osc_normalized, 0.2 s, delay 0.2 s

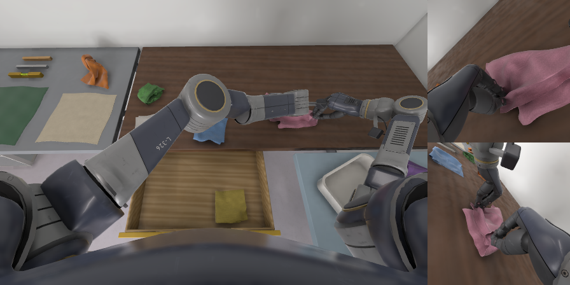R 494 -400 858, 21 27 -94, 58 74 35, 0, tips 17 42 125, 22 49 125, 8 52 127, -13 47 121, -28 49 109. L 531 -248 815, 0 -1 -100, -100 -1 0, 0, tips 14 -38 125, 21 -50 126, 4 -46 125, -12 -47 122, -27 -49 109. Base. Head 0 63. Camera 95 -2 1413, 45 0 -89, 0 -100 0

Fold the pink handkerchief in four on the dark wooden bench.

[0.002, 0.000, -0.001, 0.000, 0.000, 0.000, 1.00, 0.000, 0.000, 0.000, 0.000, 0.000, 0.000, 0.000, 0.000, 0.000, 0.000, 0.000, 0.000, 0.000, 0.000, 0.000, -0.001, 0.005, 0.038, 0.010, -0.002, -0.013, 1.00, 0.000, 0.000, 0.000, 0.000, 0.000, 0.000, 0.000, 0.000, 0.000, 0.000, 0.000, 0.000, 0.000, 0.000, 0.000, 0.000, 0.000, 0.000, 0.000, 0.000]
